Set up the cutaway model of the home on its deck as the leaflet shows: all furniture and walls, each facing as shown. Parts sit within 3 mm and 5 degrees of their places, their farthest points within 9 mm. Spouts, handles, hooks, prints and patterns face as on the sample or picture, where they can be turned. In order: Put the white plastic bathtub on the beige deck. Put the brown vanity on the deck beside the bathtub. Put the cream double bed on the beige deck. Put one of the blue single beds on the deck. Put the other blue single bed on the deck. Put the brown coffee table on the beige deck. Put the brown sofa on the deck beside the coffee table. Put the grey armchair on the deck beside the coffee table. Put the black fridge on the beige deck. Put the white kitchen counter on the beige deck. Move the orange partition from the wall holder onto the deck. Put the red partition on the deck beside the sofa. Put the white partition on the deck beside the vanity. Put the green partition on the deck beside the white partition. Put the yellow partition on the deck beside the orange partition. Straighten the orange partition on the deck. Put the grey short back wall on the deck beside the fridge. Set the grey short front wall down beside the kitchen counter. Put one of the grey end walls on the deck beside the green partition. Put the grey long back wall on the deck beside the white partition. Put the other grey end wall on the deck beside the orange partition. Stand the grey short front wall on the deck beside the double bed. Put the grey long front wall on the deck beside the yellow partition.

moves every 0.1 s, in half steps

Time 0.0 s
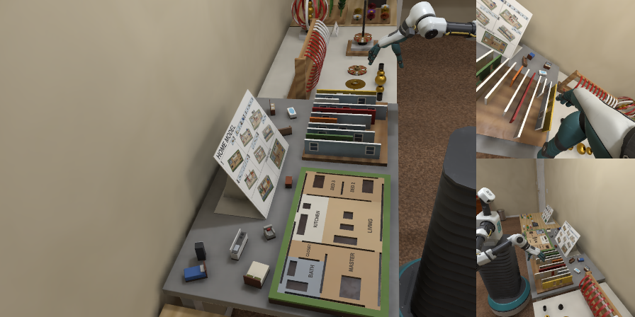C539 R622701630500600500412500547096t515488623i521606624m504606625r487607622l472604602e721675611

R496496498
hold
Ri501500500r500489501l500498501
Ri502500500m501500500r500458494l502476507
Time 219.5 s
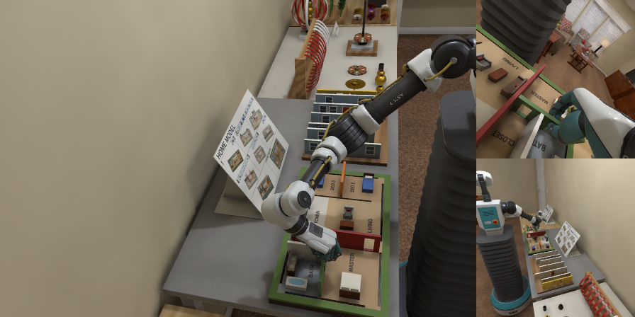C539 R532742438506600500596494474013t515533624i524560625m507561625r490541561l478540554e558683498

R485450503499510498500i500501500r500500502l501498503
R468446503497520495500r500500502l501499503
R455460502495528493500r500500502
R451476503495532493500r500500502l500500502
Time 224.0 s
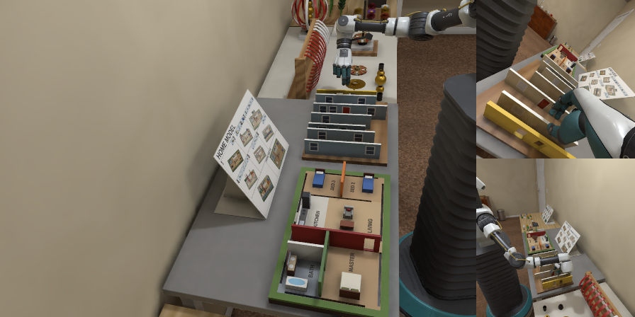C539 R592732660497599487476487404013t515533624i524561625m507561625r490540566l479539559e658674646

B497497481
hold
hold
hold
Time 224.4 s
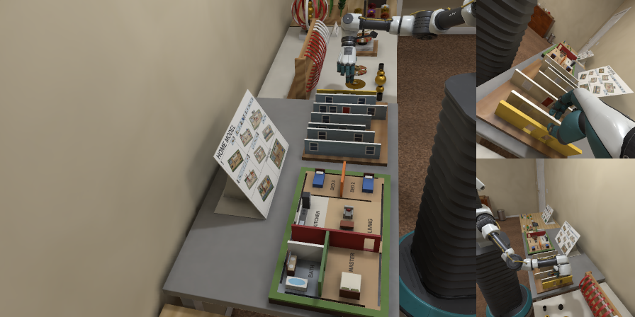C539 R595732662497599488474487404013t515533624i524561625m507561625r490540566l479539559e663674648

hold
hold
hold
hold
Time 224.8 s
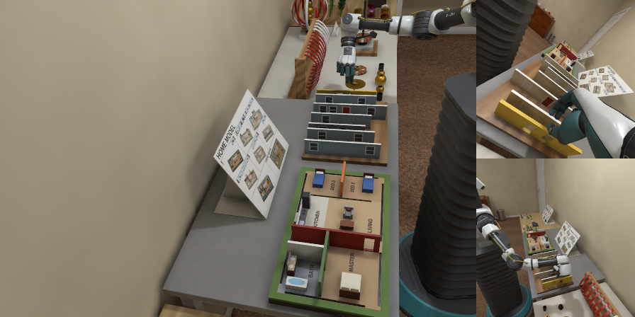C539 R595732663497599488474487404013t515533624i524561625m507561625r490540566l479539559e663674648

hold
R496516498
R494538499
R493556497
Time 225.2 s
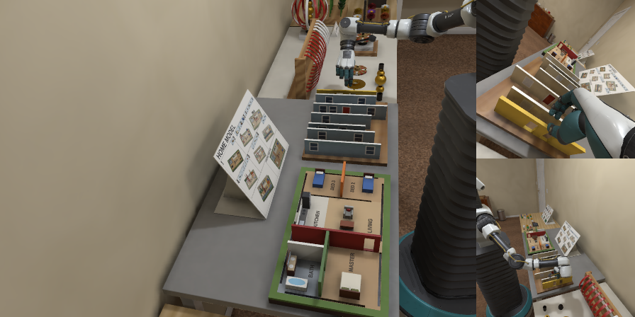C539 R594738663497599487474487404013t515533624i524561625m507561625r490540566l479539559e660676646

R496556498
R501544497
R502526496
R502510496
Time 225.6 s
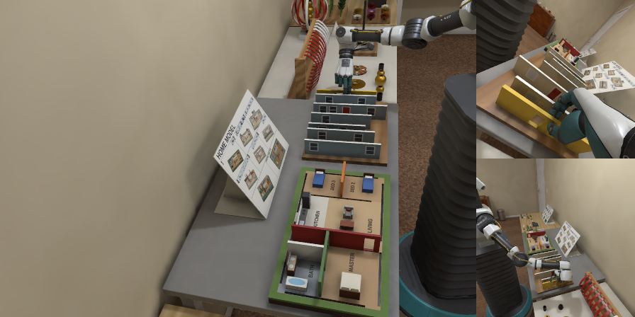C539 R593747663497599487474487404013t515533624i524561625m507561625r490540566l479539559e652678641

hold
R503494498
hold
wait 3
R504494495
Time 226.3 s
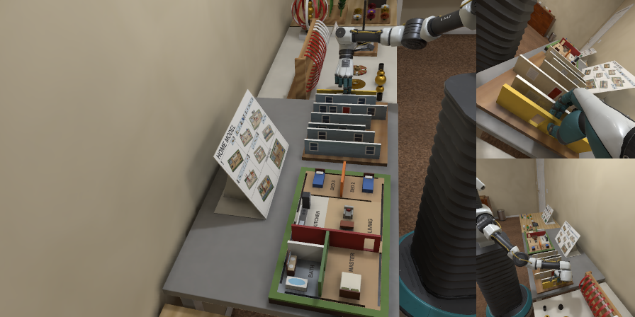C539 R593747663497599488474487404013t515533624i524561625m507561625r490540566l479539559e651678641

R505492494
hold
hold
hold
Rt500503500i500495500m500495500
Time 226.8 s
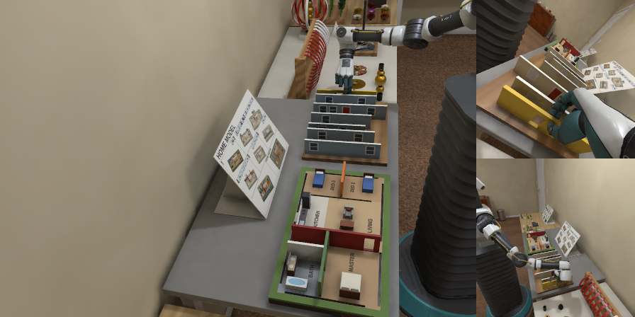C539 R593746663497599488474487404013t515533624i524561625m507561625r490540566l479539559e653678641

R502496496
Rt500503501
Rt500499501m499500500
Rt501509497i499495498m499496498r500500499l500501499
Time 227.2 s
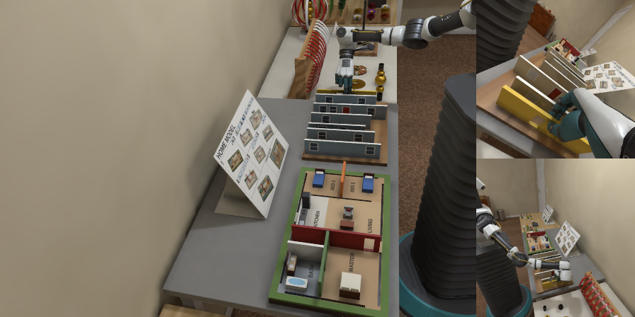C539 R593746663497599488474487404007t515535625i524557626m506557625r490540566l479539559e653678641

Rt502519492i498490496m499491495r500500497l501501498
Rl501500497
Ri498490496m500491496r500500497l501500497
Rr500500497
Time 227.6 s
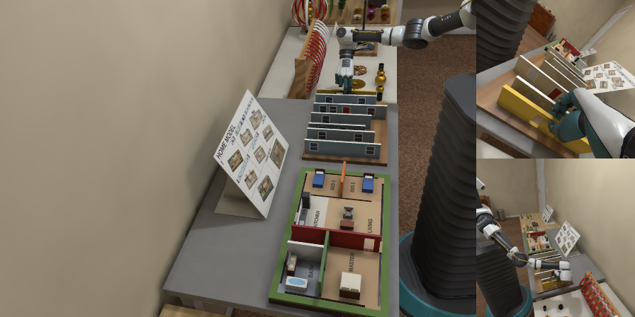C539 R593747663497599488474487404003t515537623i523555625m506555624r490540562l479539556e653678641

Rt502519493
Rt503521492
hold
hold
hold
Rm499491496
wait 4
R503476498
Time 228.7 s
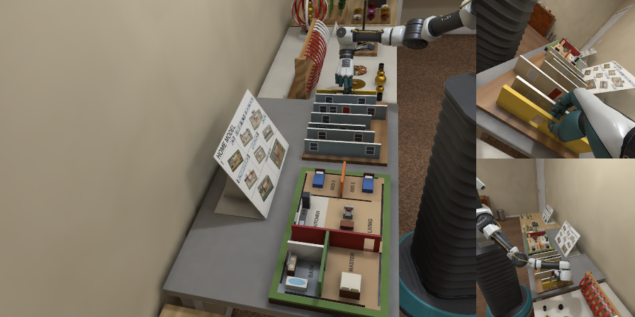C539 R593746663497599488474487404003t516538624i523555625m507555625r490540561l479539555e653678641

R503456498
R502428496501500502500
R502410492
R496400481500502500500
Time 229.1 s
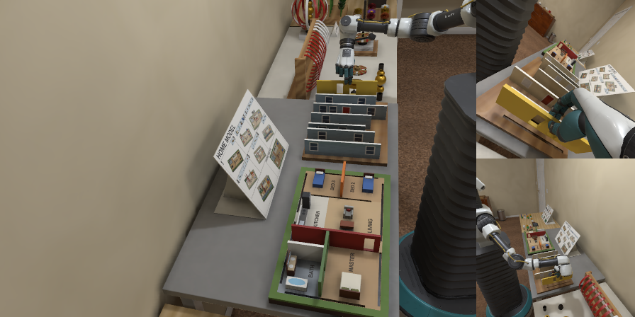C539 R593732662497599488474488404003t516538624i523555625m507555625r490540561l479539555e661675647

R487402463500504500500
R476424437500504500500
R466448416500506500500
R459472402500508500500
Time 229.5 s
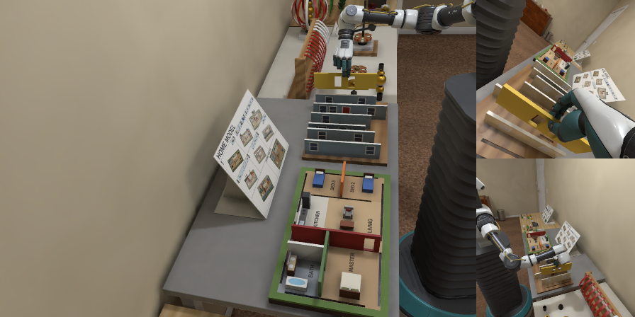C539 R587718649497599489471489405003t516538624i523555625m507555625r490540561l479539555e667671651

R455486400500508500500
R455494400500508500500
R455496400500508500500
R458494405500508500500
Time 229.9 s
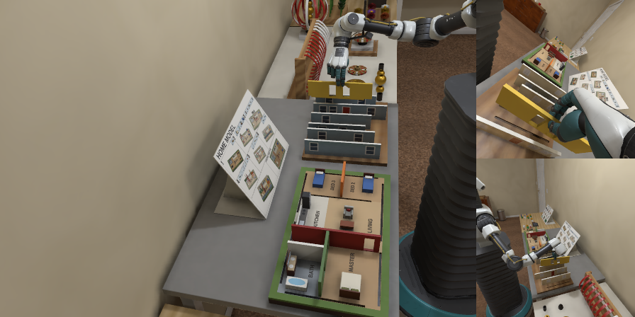C539 R578718629497599490465489407003t516538624i523555625m507555625r490540561l479539555e663680644

R461494408501506502500
R470494428501504502500
R479496449501504502500
R491496472
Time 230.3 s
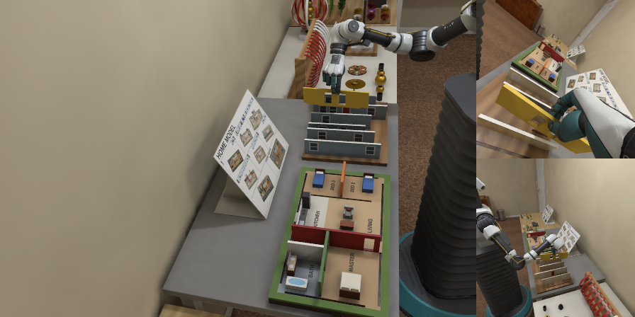C539 R572717616496599491462490408003t516538624i523555625m507555625r490540561l479539555e657689634

hold
R502496499500500500500
R502496499
hold
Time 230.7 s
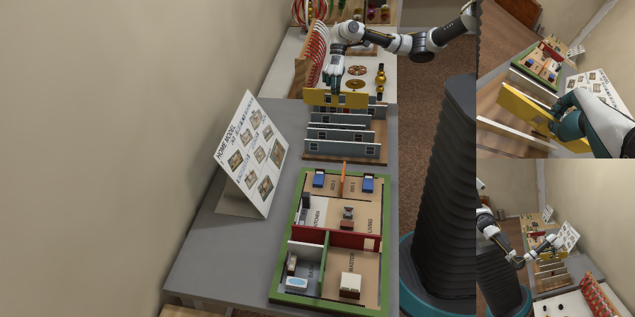C539 R572717616496599491462490408003t516538624i523555625m507555625r490540561l479539555e656689633

B499503505
B494512518
B488524536
B482534551
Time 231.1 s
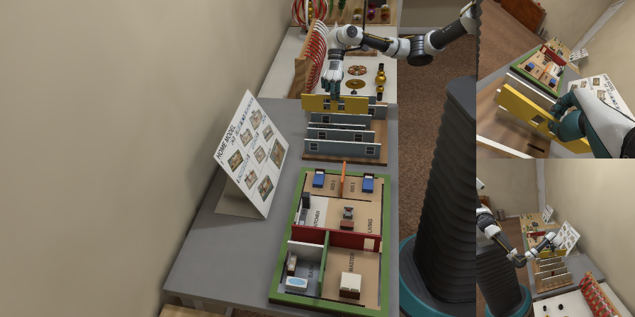C539 R569718602497599490469489406003t516538624i523555625m507555625r490540561l479539555e654689627

B478540561
B477542564
B480538558
B484531547
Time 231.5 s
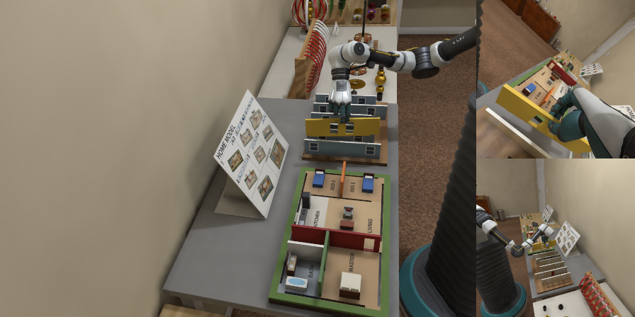C539 R570717561498600490486490401003t516538624i523555625m507555625r490540561l479539555e647689603

B490519530
hold
hold
hold
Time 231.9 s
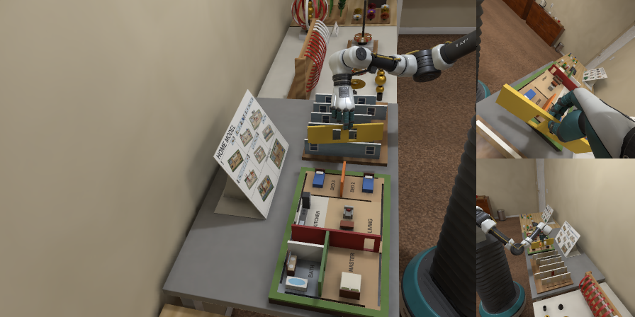C539 R570717556499599490489490401003t516538624i523555625m507555625r490540561l479539555e646689596

hold
hold
hold
hold
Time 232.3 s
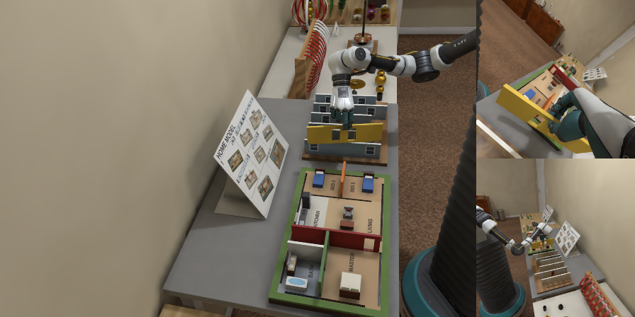C539 R570717555499599490489490401003t516538624i523555625m507555625r490540561l479539555e646689596

hold
hold
hold
R500496478500502500500
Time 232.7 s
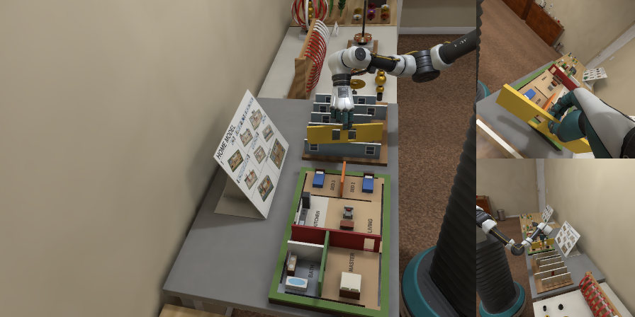C539 R569717556499599490489490401003t516538624i523555625m507555625r490540561l479539555e646689596

R496494452500504500500
R491494424501506502500
R488494406503508501500
R486494393502508499500
